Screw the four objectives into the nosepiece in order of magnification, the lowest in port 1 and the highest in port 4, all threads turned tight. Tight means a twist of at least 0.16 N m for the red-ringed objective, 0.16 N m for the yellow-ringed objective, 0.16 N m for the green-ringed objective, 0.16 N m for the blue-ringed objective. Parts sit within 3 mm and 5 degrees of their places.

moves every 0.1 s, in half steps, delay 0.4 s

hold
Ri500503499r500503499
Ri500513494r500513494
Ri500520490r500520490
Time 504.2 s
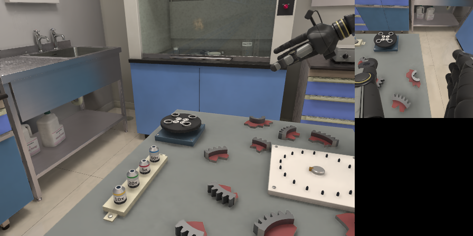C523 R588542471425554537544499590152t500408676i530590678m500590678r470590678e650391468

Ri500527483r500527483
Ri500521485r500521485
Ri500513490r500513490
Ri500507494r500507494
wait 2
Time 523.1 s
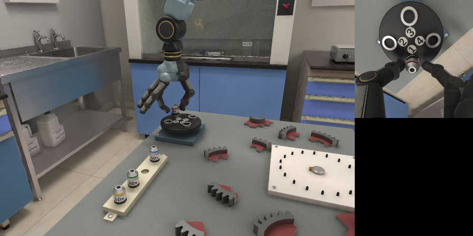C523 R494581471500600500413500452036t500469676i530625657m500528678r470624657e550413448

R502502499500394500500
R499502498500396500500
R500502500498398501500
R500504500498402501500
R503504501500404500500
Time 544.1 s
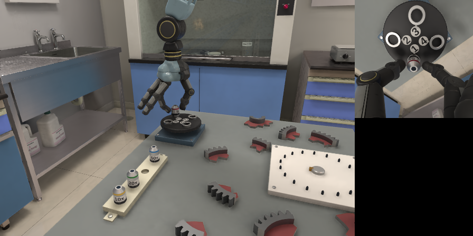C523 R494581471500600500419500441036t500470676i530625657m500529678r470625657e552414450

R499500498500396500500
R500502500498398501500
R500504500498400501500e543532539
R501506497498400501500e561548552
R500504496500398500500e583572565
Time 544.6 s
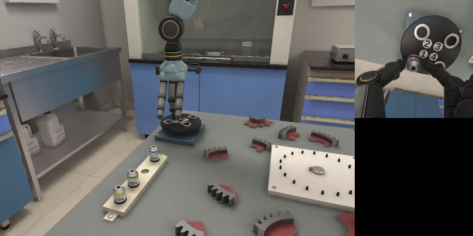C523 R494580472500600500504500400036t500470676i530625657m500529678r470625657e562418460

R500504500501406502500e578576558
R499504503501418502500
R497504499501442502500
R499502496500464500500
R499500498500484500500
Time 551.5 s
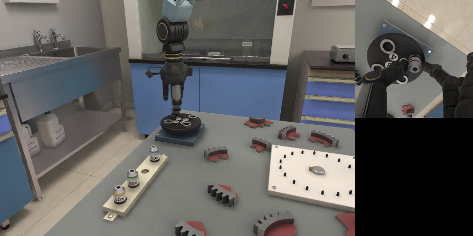C523 R495582471500600500495500600021t500479676i530611668m500523677r470611668e532414428

Ri500496502r500494503
Ri500495502r500494502
R497498503501516502500
R495498504501542502500
R494498502500548500500
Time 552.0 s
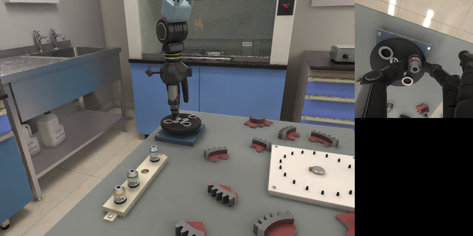C523 R494582471500600500512500599021t500479676i530599674m500523677r470600674e531414426

R493496503500530500500
hold
hold
R491494505t500524489m500467485
R491488505t500508497m500488496
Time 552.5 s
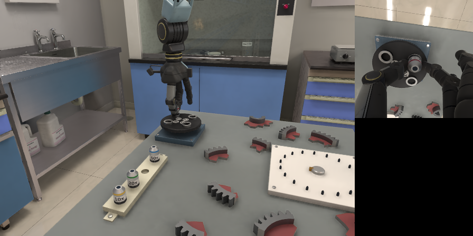C523 R495582470500600500532500595021t500479676i530595676m500523676r470594676e530415424

R491472505501500502500t500499500m500500501
R490452502501496502500m500500499
R492428490500488500500m500500499
R491420471500480500500t500499500i500504498m500501500r500504498
R478432436500462500500t500492500i500515492m500507501r500514493
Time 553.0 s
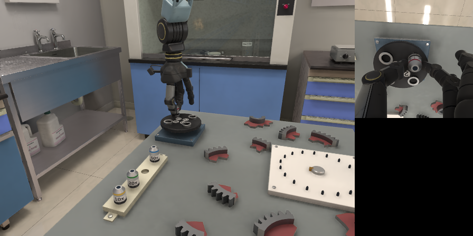C523 R495582470501600499536500593022t500478676i530595676m500524677r470594676e529414423

R467456401499444498500t500490500i500520489m500508501r500522488
R462478378499434498500i500519488r500518489
R460488374499434498500i500515489m500502501r500513491
R462496373499434498500i500510492r500510492
R461498376499434498500m500499500
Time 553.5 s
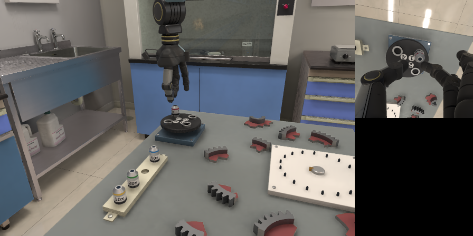C523 R491565462499600500515500599031t500474676i530604671m500528677r470603672e532398414

R460502372498434501500r500504496
R460500374498436501500i500501499r500502498
R461500376497436499500i500501499
R460498374499434498500
R460502374500434500500r500501500
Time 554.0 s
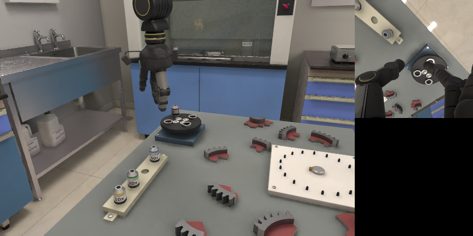C523 R482563433500600501462500593040t500468676i530623658m500531678r470622659e529393402

R460506374500434500500
R461514376498432501500
R462524378498428501500
R467542391500430500500
R474556409500434500500
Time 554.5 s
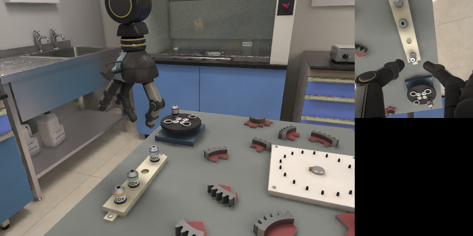C523 R471563397500600500414500551040t500467676i530624657m500531678r470625656e524393383

R483562440498448501500
R492558473498466501500
R498542494498482501500
R500524500500490500500
R501510502
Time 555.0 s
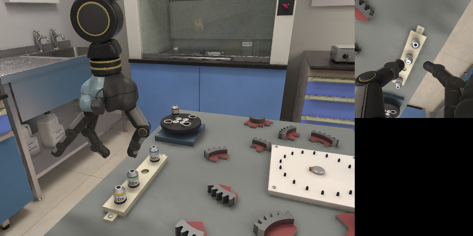C523 R463573369500600501400500492040t500467676i530625657m500531678r470625657e517404374

hold
hold
hold
hold
R502510499
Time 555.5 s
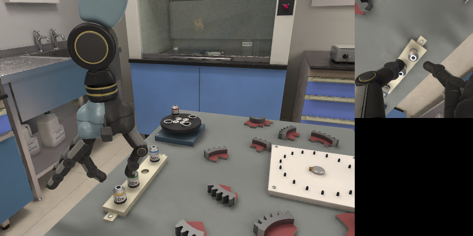C523 R463581367500600500402500479040t500467676i530625657m500531678r470625657e515409374

R502524499
R501540497
R499546498
R502542499
R502532499
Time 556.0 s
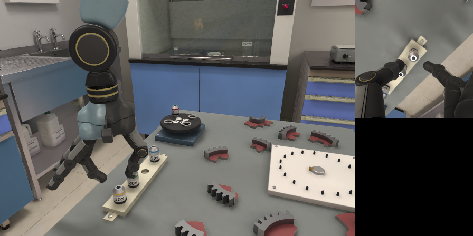C523 R463583367500600500402500479040t500467676i530625657m500531678r470625657e514411374

R500522500
R500516500
hold
R502504499
hold
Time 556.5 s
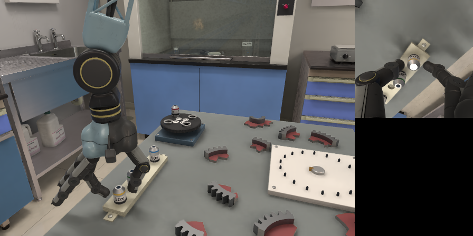C523 R463593367500600500402500479040t500467676i530625657m500531678r470625657e511419373

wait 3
Rt500504500m500497500
Rt500507500m500493500
Rt500510500m500491500
Rt500505500m500490500
Rt500505500m500495500
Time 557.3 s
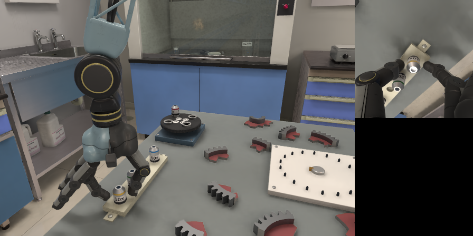C523 R463594367500600500402500479039t500468676i530625657m500530678r470625657e511420373

Rt500506498i500499501m500492497r500499501
Rt500518493i500494505m500476489r500496503
Rt500527488i500493506m500462480r500492507
R501494502t500527488i500492506m500461480r500493506
R501484502t500528487i500492506m500459478r500492506
R501468502i500492506r500492506
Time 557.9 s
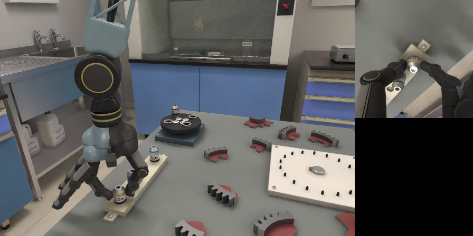C523 R463594367500600500402500479025t500475676i530624657m500523678r470625657e511420373

R499448503i500492505r500492505
R501422508500496500500i500492505r500492505
R507400519500490500500i500492505m500458477r500493505
R518398542500472500500i500492505r500492504
R535416574499446498500i500492504r500496502
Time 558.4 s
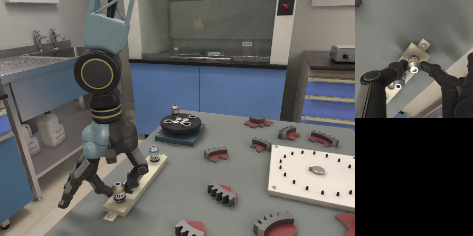C523 R463590367500600500402500479021t500477675i530612667m500522677r470612667e512415374

R548442597499426498500
R553464610497416499500t500528487r500497502
R555480610499414498500i500496501r500496502
R557492609499414498500
R553498606499414498500
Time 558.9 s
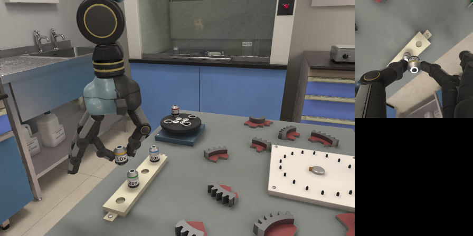C523 R468567378500600501411500453021t500477675i530599675m500522677r470602673e523395388

R553500606499416498500r500498500
R553498604500418500500
R554498601500418500500r500497501
R551498600500418500500
R551500600499420498500
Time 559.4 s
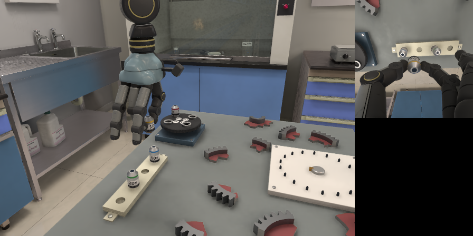C523 R481563406500600500469500405021t500477675i530594676m500522677r470598675e537393419

R549500599498422501500
R548500597498424501500
R548500593500424500500e588528584
R545502590500426500500
R541504585501428502500
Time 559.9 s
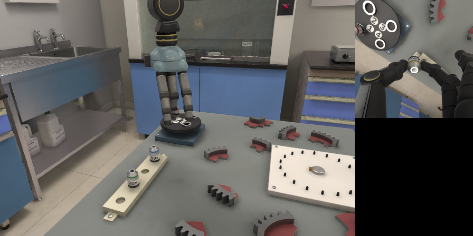C523 R493563430500600500534500406021t500477675i530594676m500522677r470595676e553396440

R539506579501434502500
R535508568500438500500
R526512552500450500500
R517514532500464500500
R508514514500480500500
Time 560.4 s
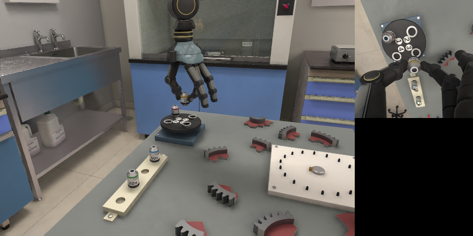C523 R506564457500600500588500453021t500477675i530594676m500522677r470594676e579404464

hold
R500500500503498501500
hold
hold
R500500500
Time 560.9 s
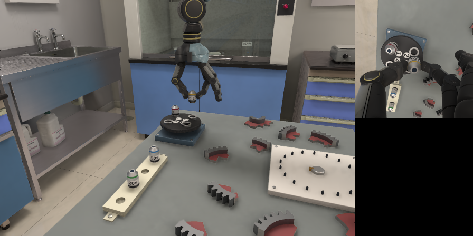C523 R511566466500600499599500485021t500477675i530594676m500522677r470594676e586409469

hold
hold
R500500500
R500502500
hold
hold
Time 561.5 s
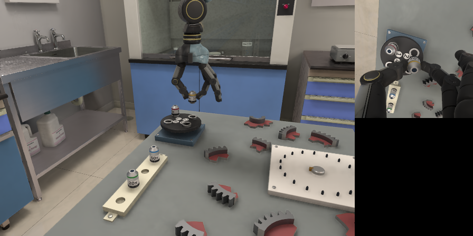C523 R511567467500600500599500485021t500477675i530594676m500522677r470594676e585409469

hold
Rt500528488i500511495r500513493
Ri500518490r500518490
Ri500517490r500517490
Ri500517489r500517488
Ri500513491r500514489
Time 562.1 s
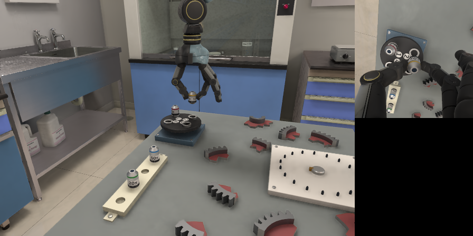C523 R511567467500600500599500485021t500477675i530594676m500522677r470595676e585409469

Ri500510492r500511492
Ri500507494r500507495
hold
hold
R499510498
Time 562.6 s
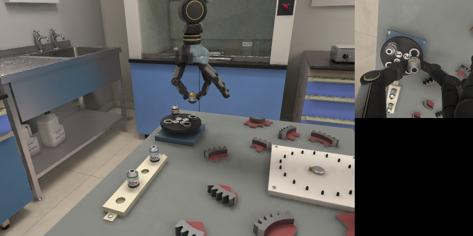C523 R511567467500600500599500485021t500477675i530621660m500522677r470623658e585409469

R501522497
R501538497
R499546498e489540511
R499546498e489542511
R502538499e490530506
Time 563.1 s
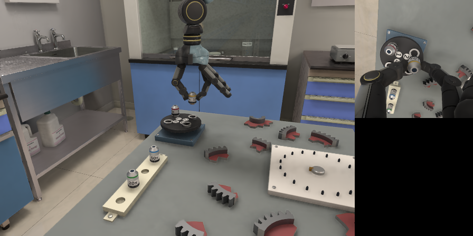C523 R511568466500600500599500485021t500477675i530626656m500522677r470625657e585409469

R500524500500500500500e489516500
R499516498
R500510500
R502510499
hold
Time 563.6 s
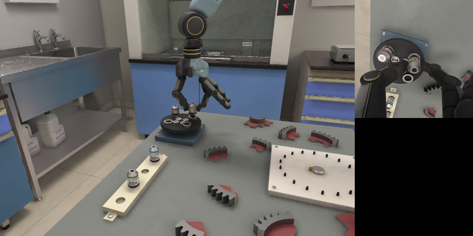C523 R511579466500600500599500485021t500477675i530626656m500522677r470625657e582418471

hold
R500504500500522500500
R500504500500546500500
R500504500500570500500
R500504500500584500500
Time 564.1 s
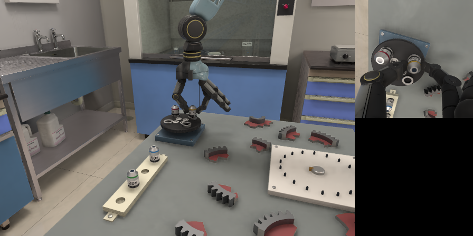C523 R511581466500600500599500485021t500477675i530626656m500522677r470625657e581419471

R502502499500594500500
R502502499500596500500e467480474
R502502499500598500500
R502502499500600500500
R501500497501602497500
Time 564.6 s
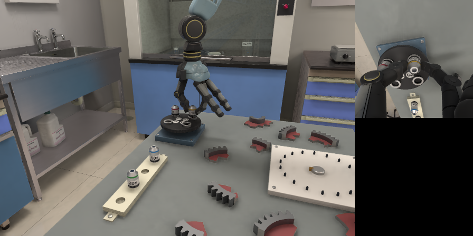C523 R511581466500600500578500438021t500477675i530626656m500522677r470625657e576416468

R501500497501606497500
R501500497500610500500
R501500497500612500500
R501500497500612500500
R501500497502610499500
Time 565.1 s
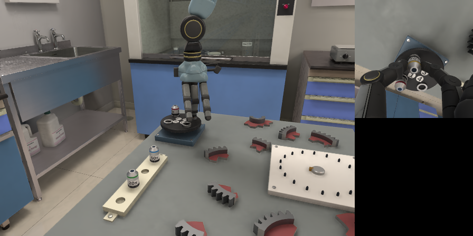C523 R511581466500600500501500400021t500477675i530626656m500522677r470625657e567411460

R501500497502610499500
R499500498499610498500
R499500498500612500500
R499500498502612499500
R499500498502610499500
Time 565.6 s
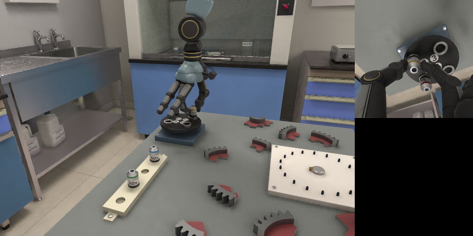C523 R511581466499600500412500453021t500477675i530626656m500522677r470625657e554406448

R499500498500610500500
R499500498500610500500
R499500498500610500500
R499500498502610499500
R497500499502610499500
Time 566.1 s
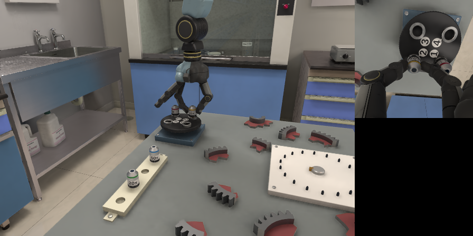C523 R510581465499600500413500549021t500477675i530626656m500522677r470625657e545405439

R497500499502610499500
R497500499500610500500
R497500499500610500500e471508464
R498500501503610501500
R498500501503610501500
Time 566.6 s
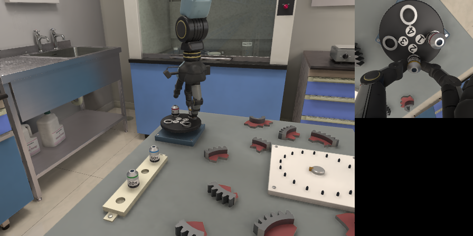C523 R510581465500600500494500600021t500477675i530626656m500522677r470625657e537406429

R498500501502610499500
R498500501500610500500
R498500501502608499500
R498500501503602501500
R498500501503590501500
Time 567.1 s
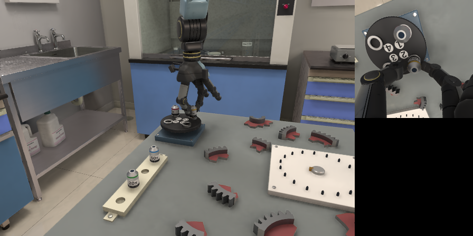C523 R510581465500600500580500559021t500477675i530626656m500522677r470625657e529409418

R498500501502572499500
R498500501500542500500
hold
R500500500500502500500
hold
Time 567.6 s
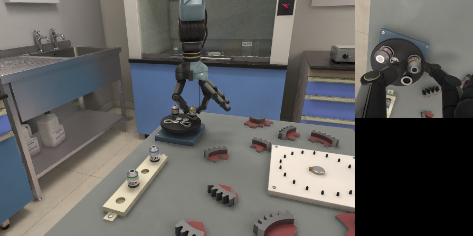C523 R510582465500600500598500479021t500478675i530626656m500522677r470625657e521414407

hold
R500498500500494500500t500521492m500467485
R500496500500490500500t500507498m500488496r500501500
R500496500500488500500t500499500m500499500
R500496500500488500500m500500499
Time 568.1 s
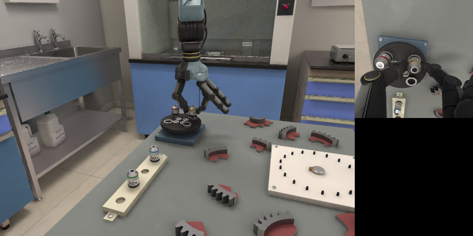C523 R510582465500600500596500471021t500478675i530626656m500522677r470625657e520415406

R500494500500480500500m500500499
R502494499500466500500t500499499m500499499
R502496499500438500500t500497500m500501500r500500501
R502498499497412499500t500495500m500503500
R501498502497396499500
